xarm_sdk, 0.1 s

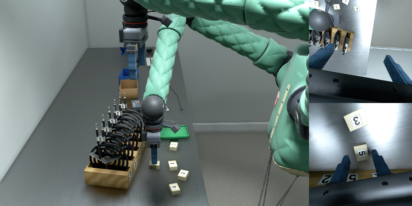R 623 201 46, 0 0 -100, -15 99 0, 48. L 633 385 466, 0 0 -100, 0 100 0, 110. Camera 420 1325 795, 16 -90 -42, -99 -16 -2
right.set_servo_cartesian([623.0, 200.9, 46.0, -179.9, -0.3, -171.3])
right.set_gripper_position(368)
left.set_servo_cartesian([632.6, 385.0, 465.7, -179.9, 0.0, -180.0])
left.set_gripper_position(850)

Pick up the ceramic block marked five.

right.set_servo_cartesian([623.8, 202.5, 24.6, -180.1, 0.0, -172.2])
left.set_servo_cartesian([633.1, 385.0, 465.5, -180.0, 0.1, -180.0])
